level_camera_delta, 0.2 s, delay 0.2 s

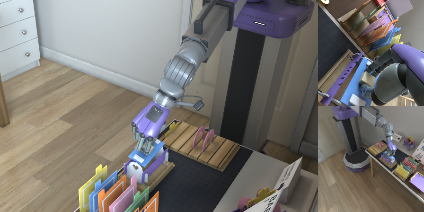R 4 676 837, -14 96 23, -53 13 -84, 21, tips 15 30 122, 24 65 123, 6 65 123, -9 29 68, -17 30 60. Camera 1494, 3 54 84, 100 -5 0

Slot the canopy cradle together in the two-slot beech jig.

R501516497498500502485t500505499i500497500m500497499r500500498l500500501
